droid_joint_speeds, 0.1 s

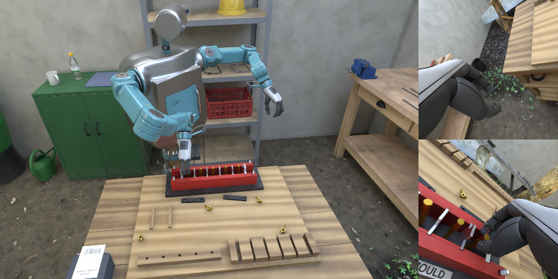R joints 91 22 -124 134 56 -107 172, 319 -178 955, 4 -3 -100, 60 -80 5, 12, tips 14 32 125, 22 60 125, 4 58 125. L joints 49 80 -51 131 52 -67 54, 421 331 1056, 0 0 -100, -100 0 0, 23, tips 15 -28 124, 22 -66 125, 5 -66 125. Torso joints 393. Base. Camera 1002 -763 1716, -57 60 -56, 74 67 -3

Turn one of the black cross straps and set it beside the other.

[0.32, 0.14, 0.40, 0.30, 0.48, -0.21, -0.10, 0.75, 0.000, 0.000, 0.000, 0.000, 0.000, 0.000, 0.000, 0.000, 0.000, 0.00, 0.00, 0.00, 0.00, 0.00, 0.00, 0.00, 0.75, 0.000, 0.000, 0.000, 0.000, 0.000, 0.000, 0.000, 0.000, 0.000, 0.000, 0.000, 0.000, 0.00]
